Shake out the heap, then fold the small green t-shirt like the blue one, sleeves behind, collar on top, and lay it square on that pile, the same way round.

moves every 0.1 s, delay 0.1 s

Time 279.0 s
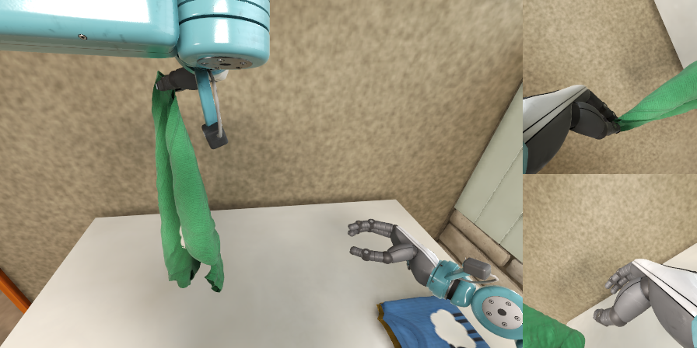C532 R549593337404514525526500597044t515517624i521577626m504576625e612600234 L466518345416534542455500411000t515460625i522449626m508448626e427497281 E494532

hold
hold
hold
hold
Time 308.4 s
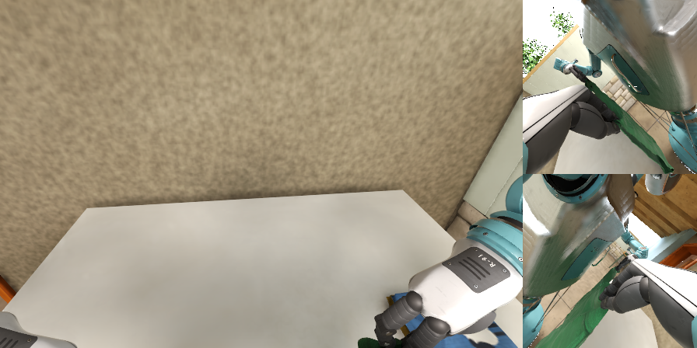C532 R539576281470595491409469472000t512539625i521546624m501550625e613588266 L453589272524597498403525508000t515460625i522449626m508448626e365549230 E494532

R500512499e501515508 L500512499e499516501
hold
hold
hold
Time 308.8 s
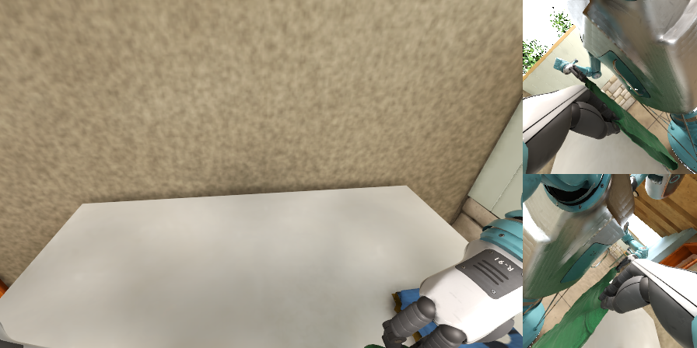C532 R539573278470595491409469472000t512539625i521546624m501550625e614588266 L453587269524597498403525508000t515460625i522449626m508448626e365549228 E494532

hold
hold
hold
E502507
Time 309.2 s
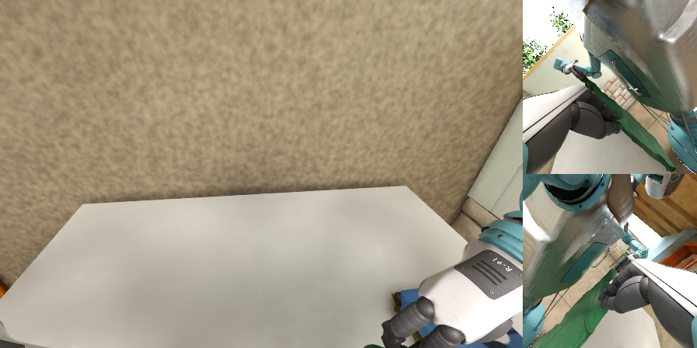C532 R539574278470595491409469472000t512539625i521546624m501550625e614588266 L453587270525597498403525508000t515460625i522449626m508448626e365549229 E494532

E507528
R501500500 E514557
E519578
E520579
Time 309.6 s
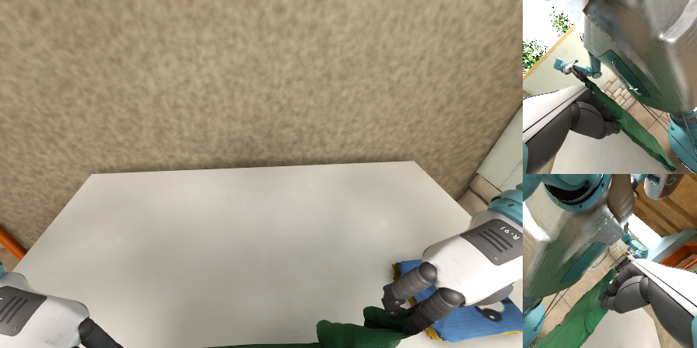C541 R541571278470595492408469476000t512539625i521546624m501550625e615585262 L455584272524597497404525511000t515460625i522449626m508448626e365546235 E496540

E515558
hold
hold
hold
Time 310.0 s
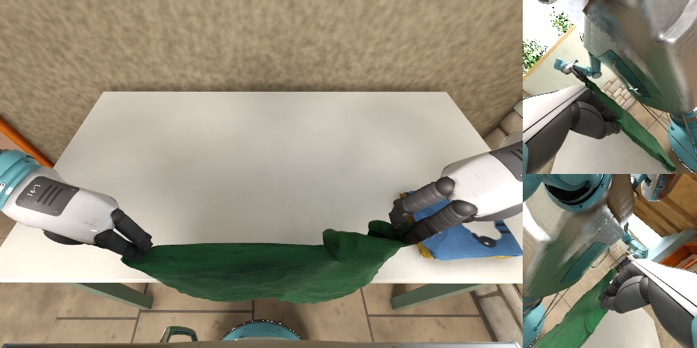C555 R544566278470595494407469481000t512539625i521546624m501550625e617580258 L457580278524597496405525517000t515460625i522449626m508448626e365541246 E500554

hold
hold
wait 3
R500506501 L499507501
R500513503500501499500 L499514503
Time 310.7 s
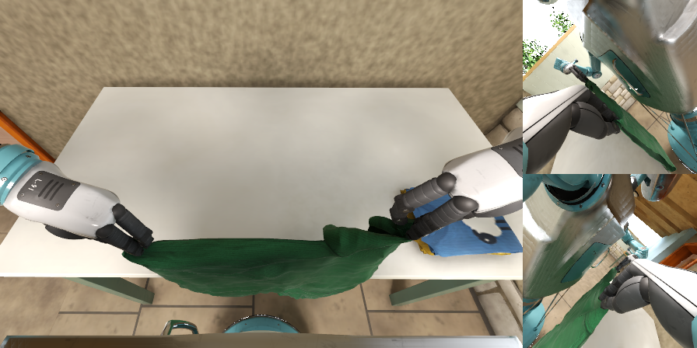C555 R544566278470595494407469482000t512539625i521546624m501550625e617580258 L457580278524597496405525517000t515460625i522449626m508448626e365541247 E500554

R500520507 L500521505500501500500
R500525509501502498500 L500525507500501501500
R500529513501505497500 L499529510500500501500
R500530517500509496500 L499529513501498501500
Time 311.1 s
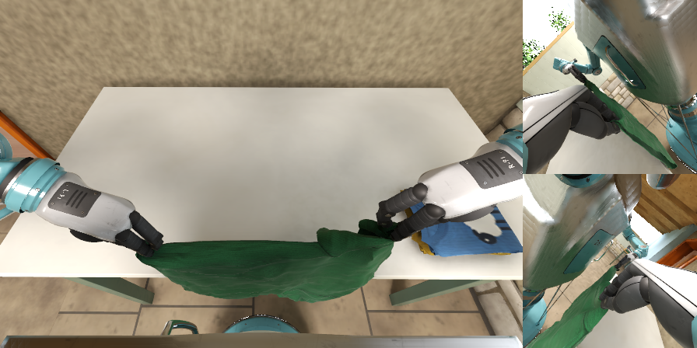C555 R544576281472596496406471484000t512539625i521546624m501550625e616584253 L457589281524597495405524518000t515460625i522449626m508448626e366544248 E500554

R500528521500513496500 L500527515502496502500
R500526523500516496500 L500524517503495503500
R500524526500518496500 L500522519503495503500
R500523529500519496500 L500520520502495503500
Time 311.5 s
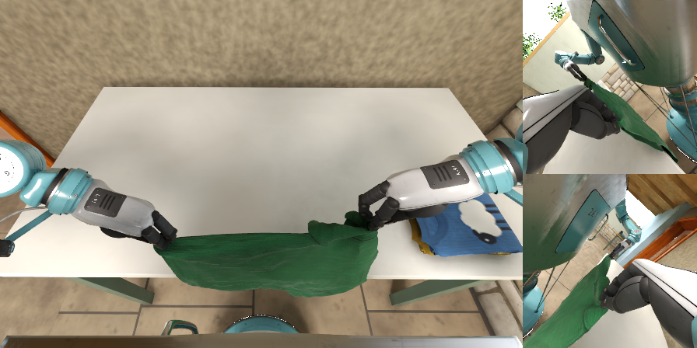C555 R544588291477597500403477504000t512539625i521546624m501550625e614588248 L457601288521598499403521513000t515460625i522449626m508448626e367549252 E500554

R500522530500519496500e492509499 L501518521502495503500
R500521531501519496500e490510501 L501517523503495502500
R500521532501517497500 L500517524505495501500
R500521533501516499500 L500518524507496501500
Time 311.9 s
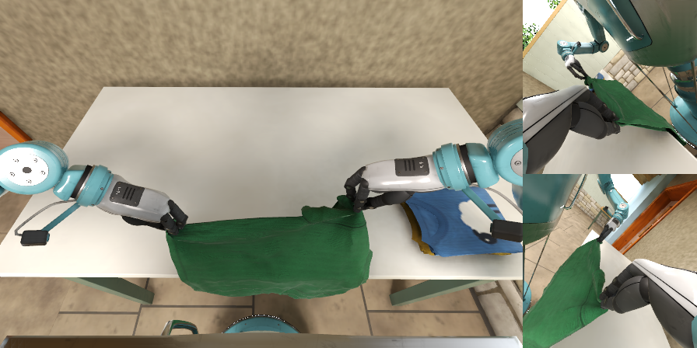C555 R545598304483598505406482530000t512539625i521547624m501550625e611591247 L458609298518598504402518507000t515460625i522449626m508448626e370554256 E500554

R500521534501516500500 L500517526507497500500e505507509
R500521535500515500500 L500517528507497499500e506507510
R499521537500515500500 L500516530508497499500
R500521538501515500500 L500516530508497500500
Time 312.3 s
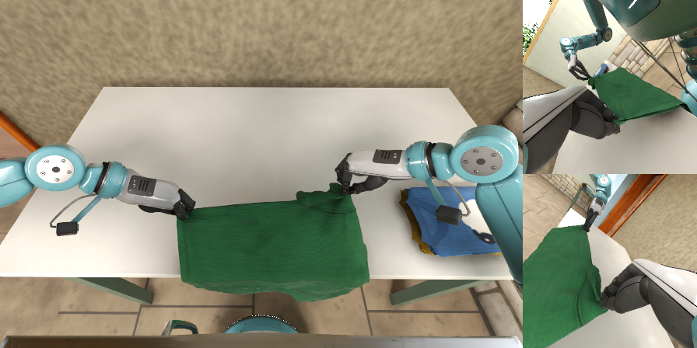C555 R545608319485599508415483550000t512539625i521546624m501550625e606595249 L458617310518597515402518504000t515460625i522449626m508448626e372558260 E500554

R500520538501515499500 L500516532508497500500
R500519538501515499500 L500515533508497500500
R500518539501515500500 L500513533507497499500
R500516539501515500500 L500512533507497499500
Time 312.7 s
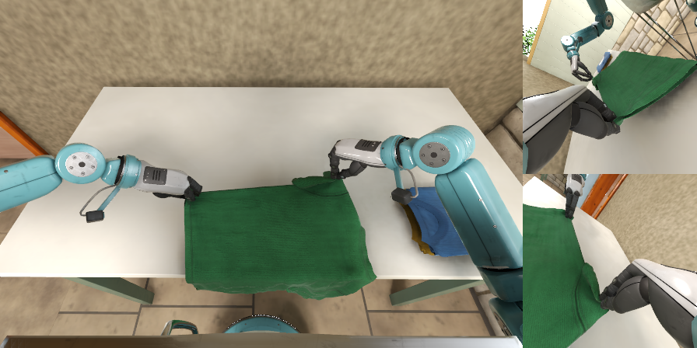C555 R545617335488599511428483568000t512539625i521546624m501550625e598599254 L458623324518595527402518502000t515460625i522449626m508448626e376563265 E500554

R500515538501514500500e476506515 L500511534508497500500
R500514539502514501500 L500510535507498500500
R500514539503513501500 L500508536507499500500
R500513539503512501500 L500508536507500500500
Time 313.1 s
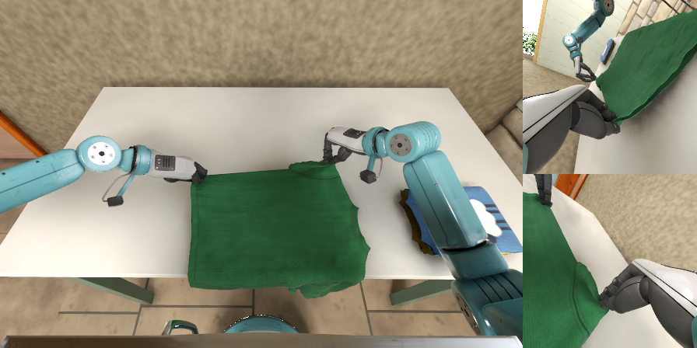C555 R545624352489598515444482581000t512539625i521546624m501550626e589601261 L458628340518591537402519500000t515460625i522449626m508448626e382569270 E500554

R500512539503512501500 L500508537507500500500
R500512539503512501500 L500508538506499500500e521509518
R500511540503512501500 L500506539506499500500e523507519
R500509540503512501500 L500505539506500500500e526508519
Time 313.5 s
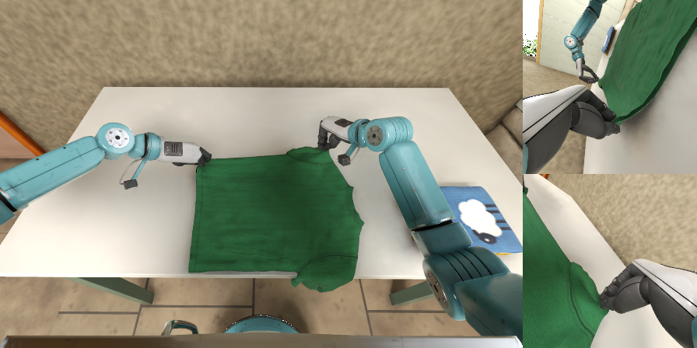C555 R545629369491598520459478589000t512539625i521546624m501550626e580600270 L458631357518587545402520502000t515460625i522449626m508448626e391574277 E500554

R500507536503511500500e484488522 L500504535506500501500
R500506529502509500500e491486520 L500503529505500501500
R501504522502506501500e493488515 L500502522504499500500
R501502515502504501500e493492511 L500502515
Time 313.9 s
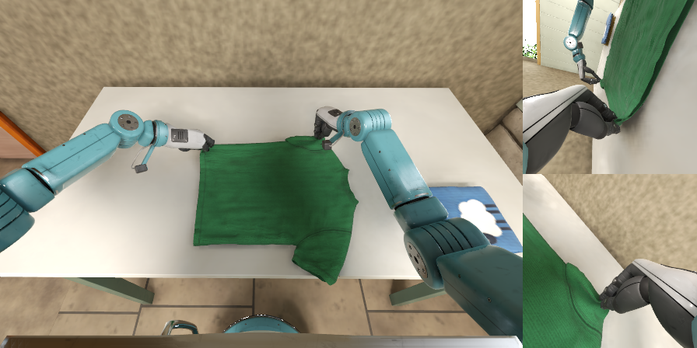C555 R545632384493597524473475593000t512539625i521546624m501550626e573595279 L459633371518584552402519504000t515460625i522449626m508448626e402577285 E500554

R500501508501503500500e495497505 L500501508
L500500503501500501500
hold
hold
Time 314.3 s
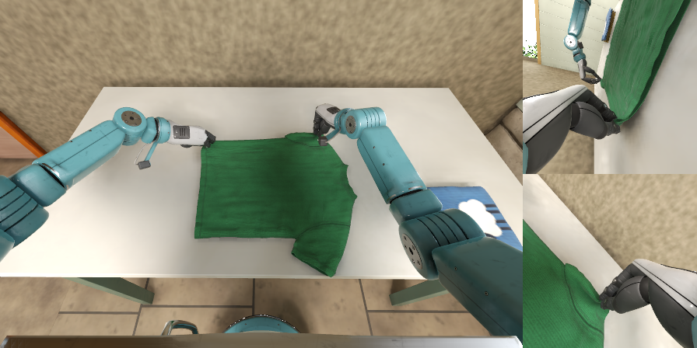C555 R545633387493597525476474594000t512539625i521546624m501550626e571593282 L459633374518583553402519504000t515460625i522449626m508448626e406577287 E500554

hold
hold
R501496499500499500500 L500498498
R500492497500498500500e508500499 L500496497
R500488494500497500500e511500497 L500494496500501500500
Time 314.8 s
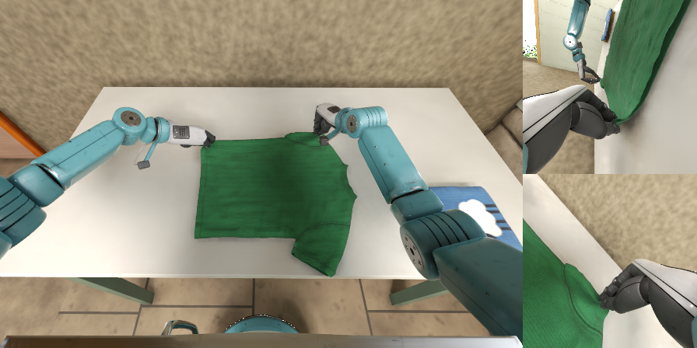C555 R545632387493597525475474593000t512539625i521546624m501550626e571593282 L459632373518583553402519504000t515460625i522449626m508448626e405577287 E500554

R500486491500497500500 L500492495
R501484488500496500500 L500491493501501501500
R500484484500495500500 L500491492501502501500
R501485482500495500500 L500493490501502501500
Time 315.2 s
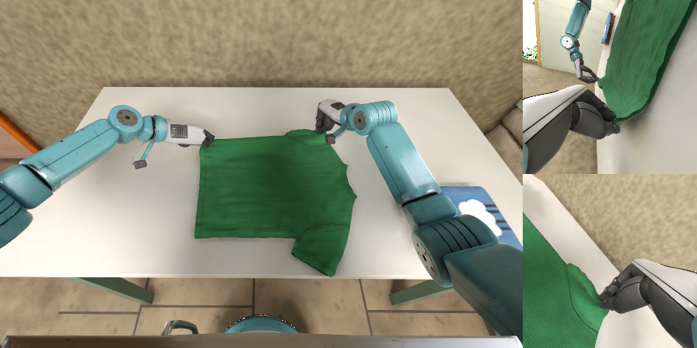C555 R545625382492596525470474592000t512539625i521546624m501550626e576593280 L459629371518582554402518505000t515460625i522449626m508448626e402576286 E500554

R501488480500495500500 L501495489501502501500
R502489478500495500500 L501497487501502501500
R501491476499495500500 L501497487501502501500
R501494475499496500500 L500497486500502501500
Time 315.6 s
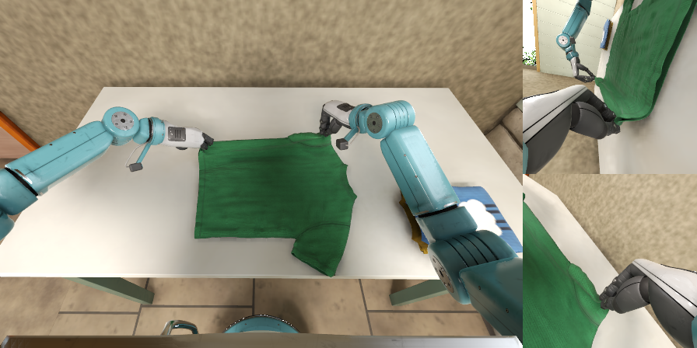C555 R546620373490596525463474589000t511539625i521546624m501550626e582596275 L459627366518582555402516508000t515460625i522449626m508448626e397575283 E500554

R502496475500496500500 L500498486500502501500
R501499475500495500500 L501500487501502501500
R501503475499495500500 L501501487501502501500
R502507476499495500500 L500503487501502501500
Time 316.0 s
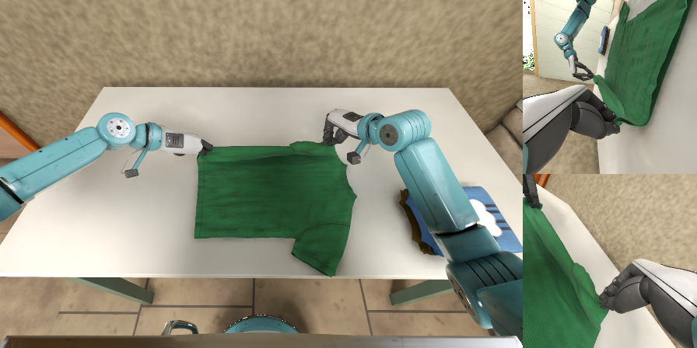C555 R546619362489597524457474586000t511539625i521546624m501550626e587598267 L459626360518582555402515511000t515460625i522449626m508448626e393574279 E500554

R502510476500495500500 L500505488501502502500
R501512477500496500500 L500506488
R501513479500496500500 L500506489500502501500e495498496
R501515481500496500500 L500507490500503501500
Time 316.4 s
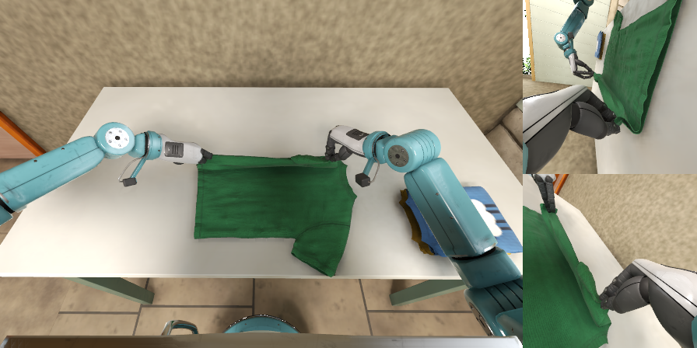C555 R546623352488597523451474583000t511539625i521546624m501550626e592600258 L459628355518581555402512514000t515460625i522449626m508448626e390574276 E500554

R501516483500496500500 L500508491501502502500
R501517486499496500500 L501509492500502501500
R501515489499497500500 L501508495500501501500
R501512493500498500500 L500507497500501501500
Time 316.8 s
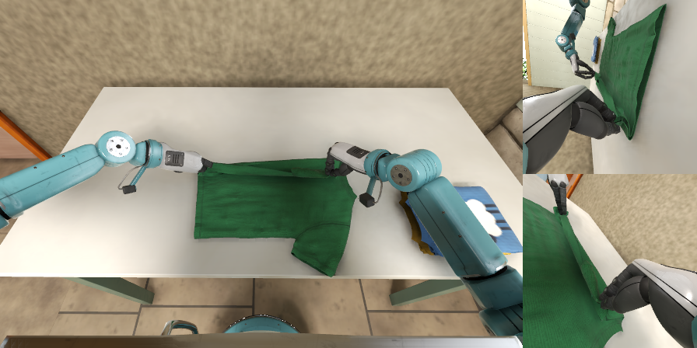C555 R547630345486597522447474581000t511539625i521546624m501550626e596601252 L459632351519581555402511517000t515460625i522449626m508448626e389574275 E500554

R500510496 L500505497
R500505498
hold
hold
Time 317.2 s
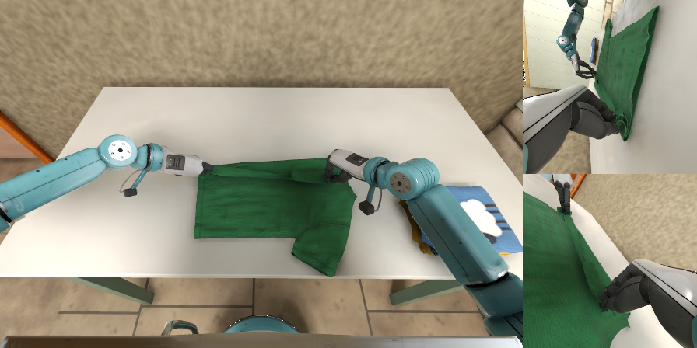C555 R547633343486597522446474580000t511539625i521546624m501550626e596602249 L460634350518582555402510518000t515460625i522449626m508448626e389575274 E500554

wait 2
R500499501 L500498503501501501500
R500498501 L500495506503502502500
R500497502 L500493509504502502500
R500496504500499501500 L500492512505503503500
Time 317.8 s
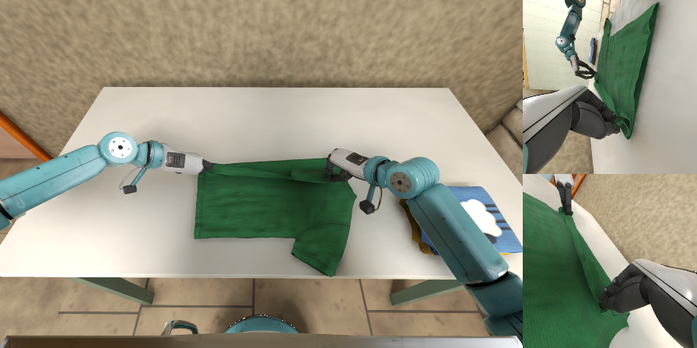C555 R547632343486597522446474580000t511539625i521546624m501550626e596602249 L460632352518580557402508520000t514460625i522449626m508448626e390575275 E500554

R500496505 L500493516507504504500
R500496507 L499495520508505504500
R499497509499500500500 L499499523508505505500
R499498510 L499502523507505505500
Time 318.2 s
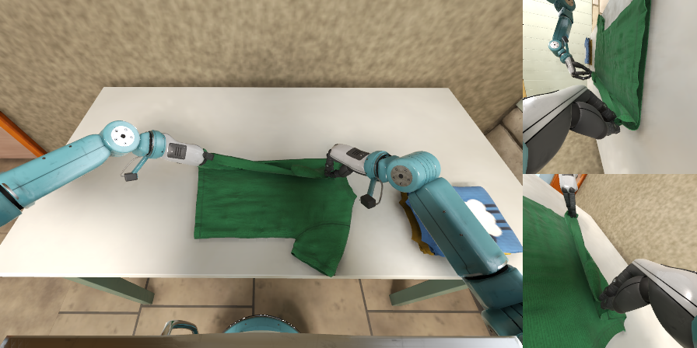C555 R547631346485597521445474579000t511539625i521546624m501550626e596601252 L459629360518575564404500527000t514460625i522449626m508448626e392575278 E500554

R500500507 L499503515505505505500
R500502502 L500503502504504504500
R500504497 L500502491503503503500
R501506494 L500502484502502503500
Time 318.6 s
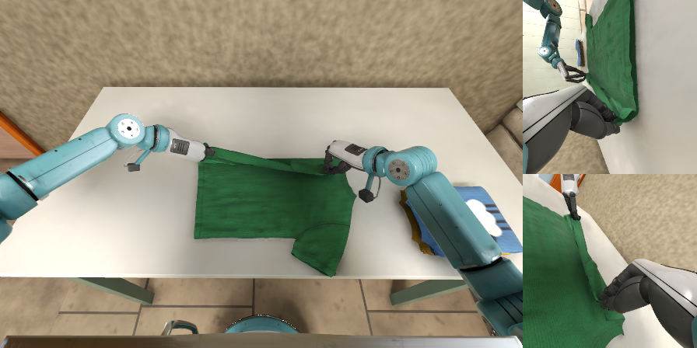C555 R546631348485597521445474580000t511539625i521546624m501550626e595600254 L460630364518571568406492533000t514460625i522449626m508448626e397575282 E500554

R501506494 L499502483502501502500e488495492
R501505494 L500501486
L500500492
L500501497500501501500
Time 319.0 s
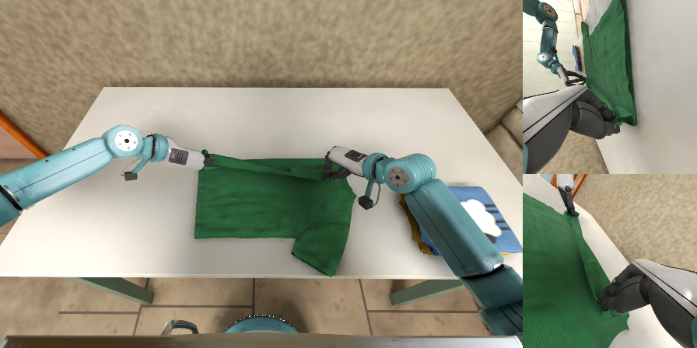C555 R547634346485597521445474580000t511539625i521546624m501550626e596601252 L460631358517570569407489534000t514460625i522449626m508448626e392574278 E500554

hold
L500500500500500500500
L500500500
L500500501
L500500504498499499500
L499499508495497497500
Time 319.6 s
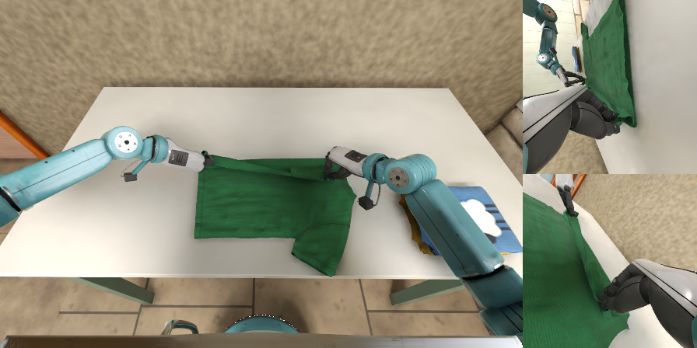C555 R547633346485597521445474580000t511539625i521546624m501550626e596601252 L460631358517570569407489534000t514460625i522449626m508448626e392574278 E500554

L499499513491494495500
L499500516489493494500
L498501517489492493500
L498501517489492493500
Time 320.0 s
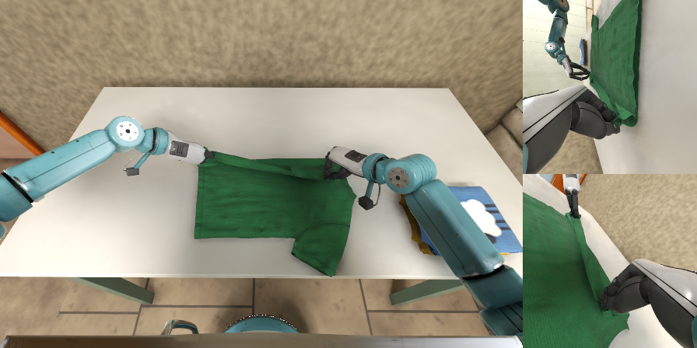C555 R547633346485597521445474580000t511539625i521546624m501550626e596601252 L459631362517577562404499528000t514460625i522449626m508448626e396575282 E500554

L498502518489491494500
L499505517489491495500
L499506514491493496500
L498505510494495497500
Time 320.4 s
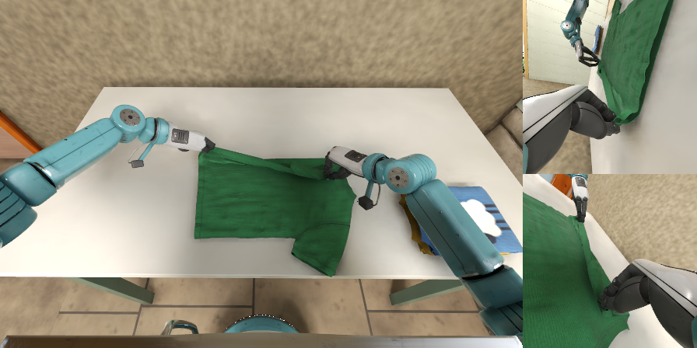C555 R547633346485597521445474580000t511539625i521546624m501550626e596601252 L459633369518585550402512515000t514460625i522449626m508448626e404575287 E500554

L498503505497497498500
hold
hold
hold
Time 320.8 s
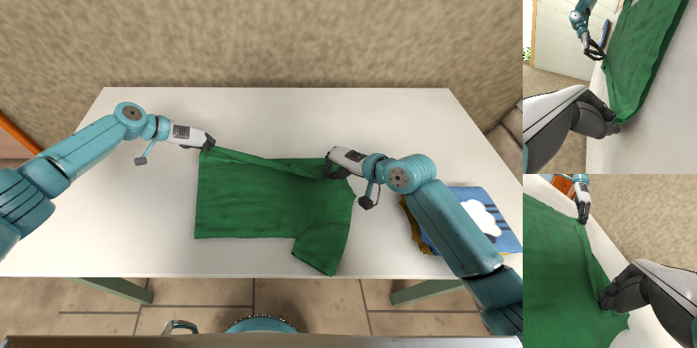C555 R547633346485597521445474580000t511539625i521546624m501550626e596601252 L459634372519587546402516509000t514460625i522449626m508448626e408576290 E500554

Lt505467484i497522489m497511494
Lt502485493i499506496m496501497
Lt501507499i500488501m496488500
Lt501516499i499483500m497484500
Lt501519500i499480499m498483500
Li499488499m499490500
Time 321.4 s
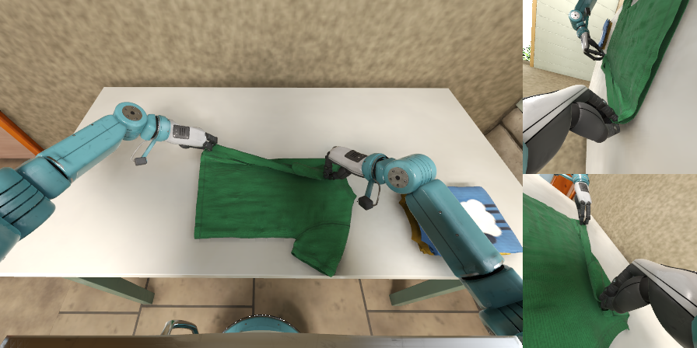C555 R547633346485597521445474580000t511539625i521546624m501550626e596601252 L458634372519587546402516509010t515464624i521440626m505439625e408576290 E500554

Lt500505500i500496499m500497500
Lt500500501i500501500
hold
hold
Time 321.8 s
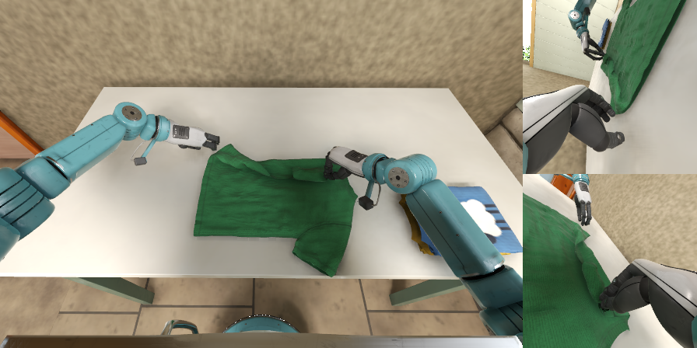C555 R547634346485597521445474580000t511539625i521546624m501550626e596601252 L458634372519587546402516509032t515477624i521429625m504430625e408576290 E500554

Lt500499500
hold
hold
L500496500499497499500
L500492500498495498500
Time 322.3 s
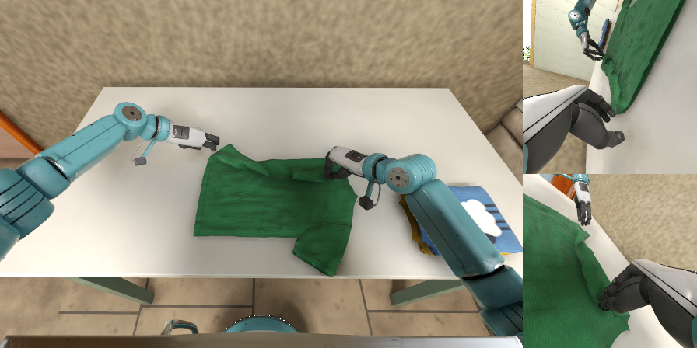C555 R547634346485597521445474580000t511539625i521546624m501550626e596601252 L458634372518587546402516509030t515476625i521430625m504430625e408576290 E500554

L500489500496492497500
L500487500495490496500
L499488501495486495500
L500492501494484496500e487492497
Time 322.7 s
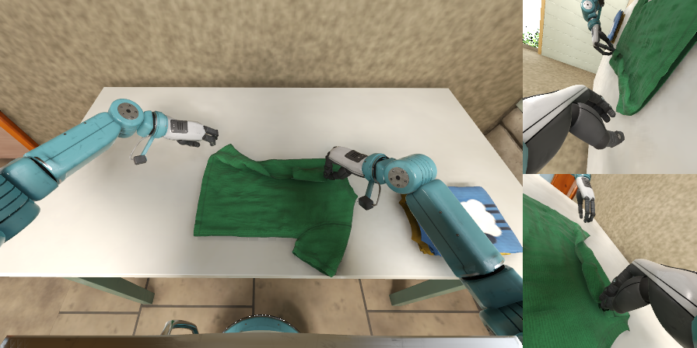C555 R547634346485597521445474580000t511539625i521546624m501550626e596601252 L458629372517589543402521494030t515476625i521430625m504430625e404574288 E500554

L501495501493483496500
L501496502492482497500
L501497501492482497500
L501496501493482497500
